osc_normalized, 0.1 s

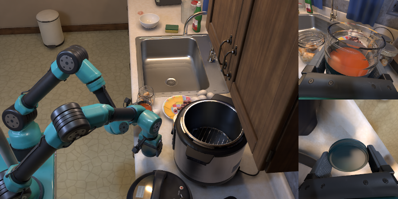R 631 -111 67, 0 0 -100, -76 65 0, 81. L 651 106 111, 90 43 -3, 43 -90 1, 82. Camera 450 -1009 1291, 14 70 -70, 98 -20 0

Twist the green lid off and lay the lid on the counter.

[-0.001, -0.003, -0.087, -0.003, -0.010, -0.023, -0.50, 0.028, 0.080, 0.028, -0.001, 0.002, 0.027, -0.54]
